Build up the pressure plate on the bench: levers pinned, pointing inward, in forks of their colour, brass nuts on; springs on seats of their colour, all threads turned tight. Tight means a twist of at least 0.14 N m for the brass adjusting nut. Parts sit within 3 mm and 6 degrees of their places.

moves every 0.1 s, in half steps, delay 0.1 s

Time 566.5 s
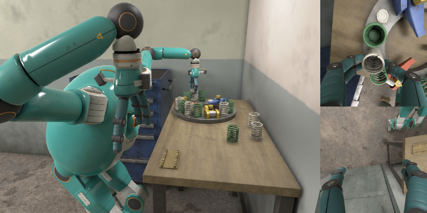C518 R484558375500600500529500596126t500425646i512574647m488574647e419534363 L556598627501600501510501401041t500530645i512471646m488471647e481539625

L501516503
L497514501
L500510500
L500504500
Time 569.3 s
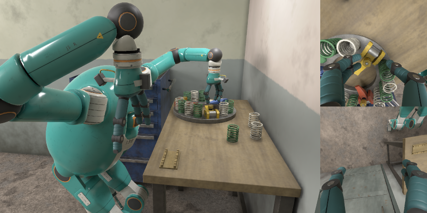C518 R484558375500600500529500596126t500425646i512574647m488574647e419534363 L571592548500600501420500440057t500538645i512464647m488464647e524540610

L522510374497548501500e579506414
L522508374500546500500
L522510374500546500500
L521510375498544499500
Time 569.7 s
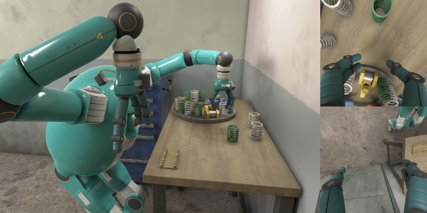C518 R484558375500600500529500596126t500425646i512574647m488574647e419534363 L575594521500600501404500473057t500538645i512464647m488464647e542541590

L520512386498538499500
L518514400500532500500
L513518426500522500500e520506429
L509518454498514499500
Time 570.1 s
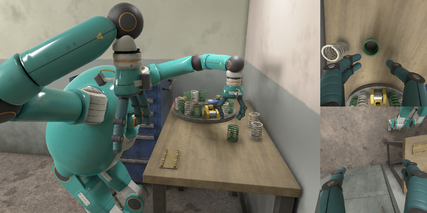C518 R484558375500600500529500596126t500425646i512574647m488574647e419534363 L580597497499600501400499500057t500538645i512464647m488464647e552545568

L503510480
hold
hold
hold
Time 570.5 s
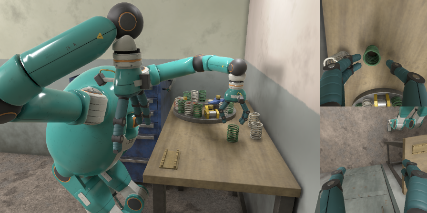C518 R484558375500600500529500596126t500425646i512574647m488574647e419534363 L580599493499600500400499504057t500538645i512464647m488464647e554545562

L504512501501500498500
L507524503t500493499i500505499m500506499
L505532504t500498500i500502500m500502500
L501534503t500490499i500508499m500508499
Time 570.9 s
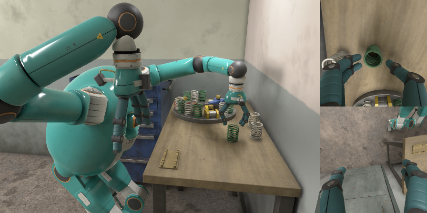C518 R484558375500600500529500596126t500425646i512574647m488574647e419534363 L581602493500600500400500504052t500535645i512465646m488466647e554546562

L500528500t500501500i500500501m500499500
L501520498i500499500m500499500
L500510500t500504501
hold
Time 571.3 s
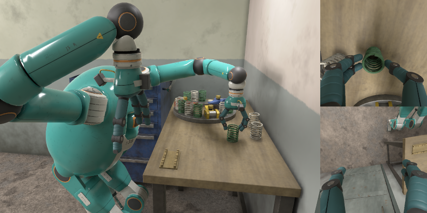C518 R484558375500600500529500596126t500425646i512574647m488574647e419534363 L581607493500600500400500504050t500534645i512467647m488467646e554549563

L500500500
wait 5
L501500498
hold
hold
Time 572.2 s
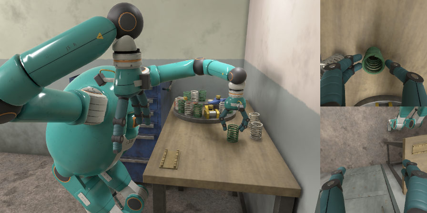C518 R484558375500600500529500596126t500425646i512574647m488574647e419534363 L581608493500600500400500504052t500536646i512466646m488466647e554550563

hold
Lt500495500i500505500m500505500
hold
Lt500495500m500505500
Lt500498499i500501500m500501500
Lt500486496i500509498m500510498
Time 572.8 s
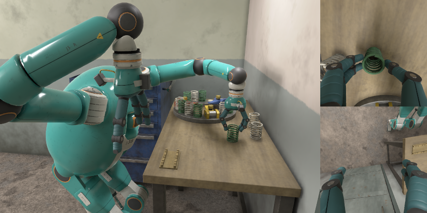C518 R484558375500600500529500596126t500425646i512574647m488574647e419534363 L581608493500600500400500504045t500532646i512470646m488470647e554550563

Lt500474491i500519495m500519495
Lt500468487i500525492m500525492
Lt500471489i500523493m500523493
L499486502t500473490i500522494
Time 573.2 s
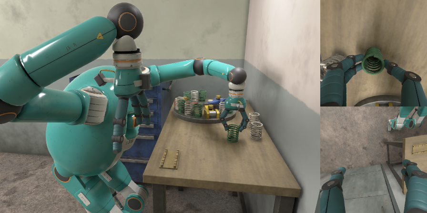C518 R484558375500600500529500596126t500425646i512574647m488574647e419534363 L581608493500600500400500504040t500529645i512471646m488471646e554550563

L500464504500494500500t500476492i500520495m500521494
L505438521500488500500t500477492i500519495m500520494
L511418549500482500500t500478493i500518495m500519495
L518414577500476500500t500479494i500517496m500518495
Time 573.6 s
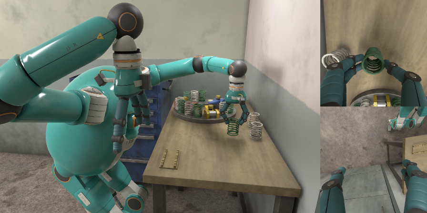C518 R484558375500600500529500596126t500425646i512574647m488574647e419534363 L582601495500600500400500499041t500529645i512471646m488471646e554547564

L523428598500474500500t500480494e470464570
L528448613500472500500i500516496m500517495
L530460620500470500500t500481494
L529470622502470501500i500515496m500516496
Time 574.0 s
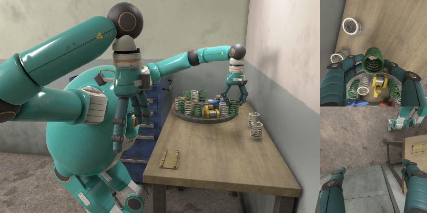C518 R484558375500600500529500596126t500425646i512574647m488574647e419534363 L587584518501600500403500478041t500529645i512471646m488471646e548540578

L528472624502468501500t500481495
L529472622501468498500
L529472622501468498500
L529472622502468501500
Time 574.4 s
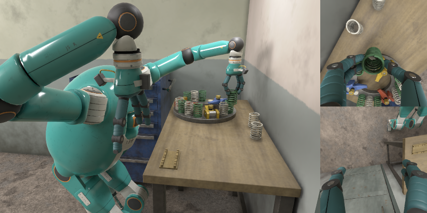C518 R484558375500600500529500596126t500425646i512574647m488574647e419534363 L594578545501600500411501455041t500529645i512471646m488471646e540539592

L529474622502468501500t500483495i500514497m500515496e472488528
L528480624502470501500i500513497m500514496
L530486625501470498500t500484496m500514497
L528512618501472498500
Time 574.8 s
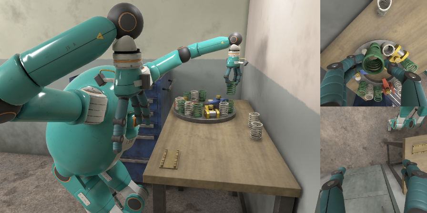C518 R484558375500600500529500596126t500425646i512574647m488574647e419534363 L600574572500600500424500435041t500529645i512471646m488471646e534537599

L526546608503472499500m500513497
L520574584502474501500i500512497
L513590552500478500500t500485496
L505584526501484498500
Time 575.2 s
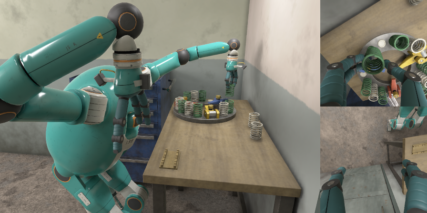C518 R484558375500600500529500596126t500425646i512574647m488574647e419534363 L605585593500600500438500421041t500530645i512471646m488471647e532541602

L502562511503488499500
L499534502
L501514498500498500500i500511497m500512497
hold
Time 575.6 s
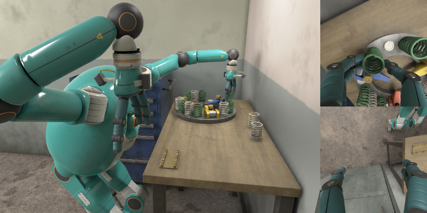C518 R484558375500600500529500596126t500425646i512574647m488574647e419534363 L605597595500600501444501417041t500530645i512471646m488471647e531545604

hold
hold
L497500497
L493506495
L494512498
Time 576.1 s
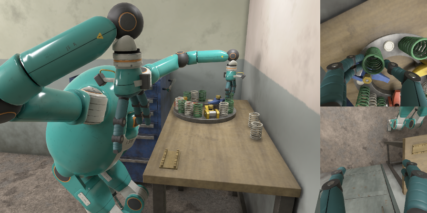C518 R484558375500600500529500596126t500425646i512574647m488574647e419534363 L605597595500600501445501417041t500530645i512471646m488471647e531545604

L498516499500498500500
L500516500
L500510500
L500504500
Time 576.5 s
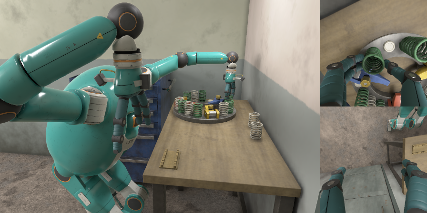C518 R484558375500600500529500596126t500425646i512574647m488574647e419534363 L605601595500600501445501416041t500530645i512471646m488471647e531546605

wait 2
L500500500t500489497i500509498m500510498
L500502500t500496499i500503499m500503499
L500500500t500501500i500499500m500499500
Lt500502500i500498500m500498500
L500496500t500503500i500497500m500497500
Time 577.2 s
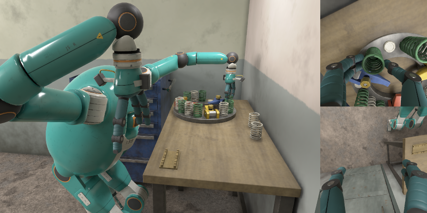C518 R484558375500600500529500596126t500425646i512574647m488574647e419534363 L605601595500600501445501416044t500531646i512470646m488470647e531546605

L500490500t500504500i500496500m500496500
L500476500t500506500i500494500m500494500
L501460496500492500500i500496500
L505446476500458500500t500503500m500497500
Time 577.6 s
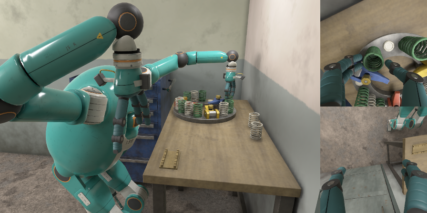C518 R484558375500600500529500596126t500425646i512574647m488574647e419534363 L605597595500600501446501416053t500536646i512465646m488465647e531545605

L511442455500424500500e519480473
L514458439500408500500e523482468
L516478429500406500500
L517496427498406499500
